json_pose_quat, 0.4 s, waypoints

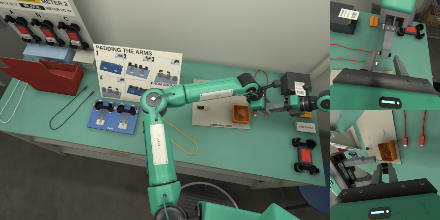R 600 -127 142, 0 71 -71, 0 -71 -71, 17. L 599 -102 160, -1 -71 -71, -100 0 1, 49. Base. Camera 145 271 996, 38 9 -92, 20 -98 -1
{"right": {"position": [0.600, -0.127, 0.142], "rotation": [0.383, -0.924, 0.001, -0.001], "gripper": 0.017}, "left": {"position": [0.599, -0.102, 0.160], "rotation": [0.273, 0.653, -0.654, 0.267], "gripper": 0.049}, "base": [0.000, 0.000, 0.000]}

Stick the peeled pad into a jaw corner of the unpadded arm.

{"right": {"gripper": 0.016}, "left": {"position": [0.598, -0.110, 0.151], "rotation": [0.279, 0.650, -0.654, 0.266], "gripper": 0.046}}
